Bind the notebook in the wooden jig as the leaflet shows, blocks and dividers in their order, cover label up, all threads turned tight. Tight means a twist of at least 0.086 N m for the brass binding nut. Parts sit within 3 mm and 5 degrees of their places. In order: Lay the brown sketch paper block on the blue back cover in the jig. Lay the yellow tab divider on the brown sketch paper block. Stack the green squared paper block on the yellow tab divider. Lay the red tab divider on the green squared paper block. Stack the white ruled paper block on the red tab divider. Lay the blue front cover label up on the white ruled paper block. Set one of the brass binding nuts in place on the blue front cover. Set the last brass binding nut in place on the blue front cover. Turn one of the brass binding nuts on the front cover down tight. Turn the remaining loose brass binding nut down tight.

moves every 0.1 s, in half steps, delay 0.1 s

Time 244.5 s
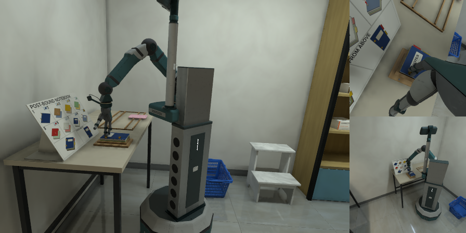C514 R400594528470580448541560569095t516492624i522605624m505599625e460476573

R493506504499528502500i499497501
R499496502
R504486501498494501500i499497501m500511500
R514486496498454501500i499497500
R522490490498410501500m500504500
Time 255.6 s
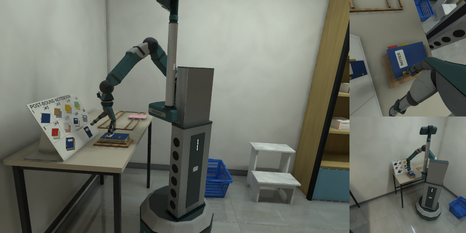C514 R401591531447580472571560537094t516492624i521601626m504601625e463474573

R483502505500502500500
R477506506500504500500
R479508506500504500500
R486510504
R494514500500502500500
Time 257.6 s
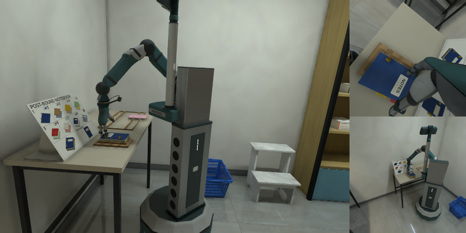C514 R410595545526580554465560428091t516492624i519594627m504602625e458476575

R525506477501618498500i503519494
R517506471501618498500m501500501
R512508468500616500500i504521493m502500501
R503508466500616500500i504522492
R497508466500614500500i505524491m503500500
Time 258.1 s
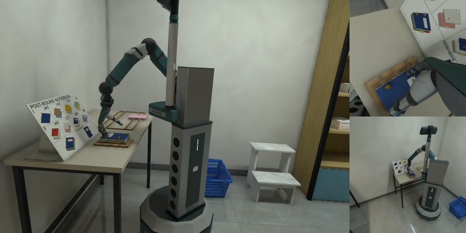C514 R416594536560580504420560494091t516492624i519594627m503602626e460474576

R489508466499614498500i505523492
R483508467500614500500i505523491
R476508473500616500500i505524491
R471508477500616500500i506525490m503499500
R467508484500614500500
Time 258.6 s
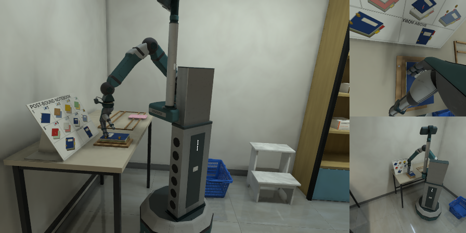C514 R411594527535580451455560566092t516492624i520597626m503602626e461474574

R464508491500614500500i506526489
R463510500499616502500i506527488
R463510508499616502500i507528488
R465510516499616502500m504497500
R470510520500610500500i507526488m504496500
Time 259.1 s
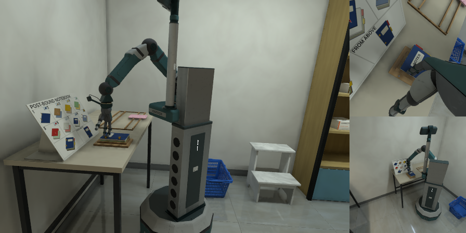C514 R401594526475580445533560573094t516492624i520599626m503604625e460476572

R482510517500572500500i507524489
Ri506520490m500499500
R504502505i505519490m498501500
R508492506498492501500i505518491m497501500
R515488500498452501500i503516492m498501500
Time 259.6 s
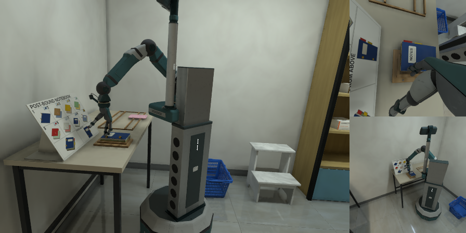C514 R398593529460580456554559560096t516492624i526615620m505600625e460476573

R522490490498410501500i499502498
R526494489498388501500i496488505
R527498493498384501500i495485506
R529498500500384500500
R531500506500384500500
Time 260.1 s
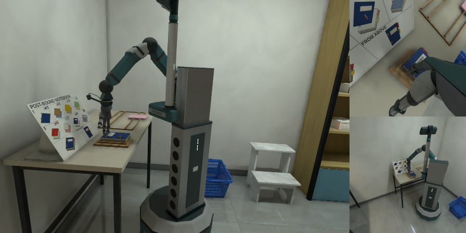C514 R406592526512580441485560578094t516492624i522601626m504601625e462474575

R526500512500384500500
R523500516500384500500
R518500522500386500500i500504499
R513500525500386500500
R507500527500386500500i500503499
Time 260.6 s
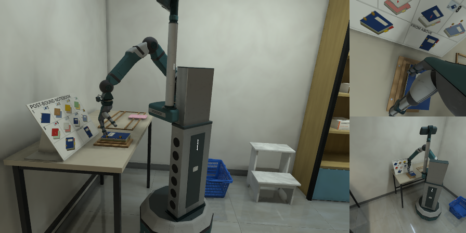C514 R414592532557580480425560527094t516492624i521602625m504601625e461473576

R502500529500384500500i500499500
R495500528500384500500
R489500528500384500500
R483500523500384500500
R480500518500384500500
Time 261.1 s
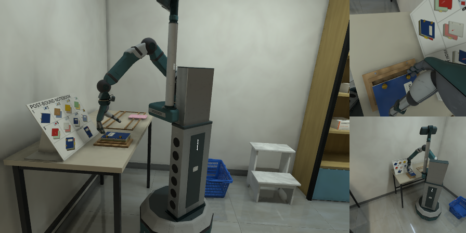C514 R411592541546580538438560449094t516492624i521601626m504601625e459475576

R476500513500382500500
R473500507500380500500
R473500499500378500500
R473500493500378500500
R476500488500378500500
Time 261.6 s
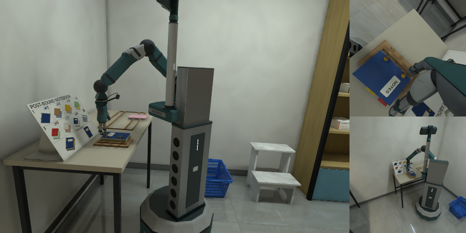C514 R403592543488580559515560422094t516492624i521601626m504601625e458477574

R481500482500376500500
R487500476500376500500
R493500473500376500500
R499498473500378500500
R505498474500378500500
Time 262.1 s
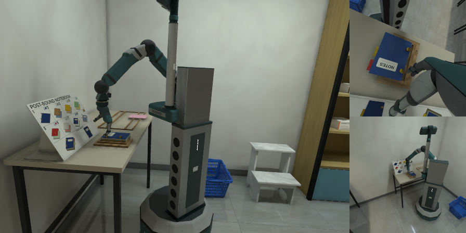C514 R398592536442580516577560478094t516492624i521601626m504601625e460477572

R515500477500378500500
R518500483500386500500
R512500491500428500500
R505500496500472500500
hold
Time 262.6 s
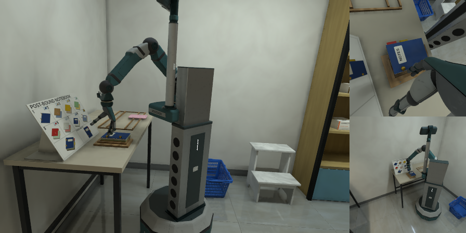C514 R401592530447580472570560538094t516492624i521601625m504601625e462474572

hold
R492500510500504500500
R483502521500506500500
R478504527500508500500
R482508526500508500500
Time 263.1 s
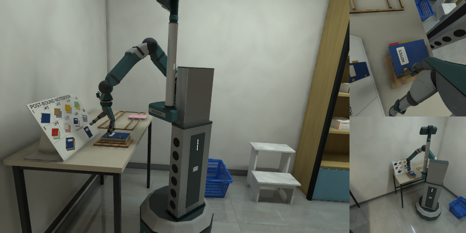C514 R398592534446580473572560535094t516492624i521601625m504601625e461475574

R490512515
R493516506
R496514499
R496514501500508500500
R495514512500548500500
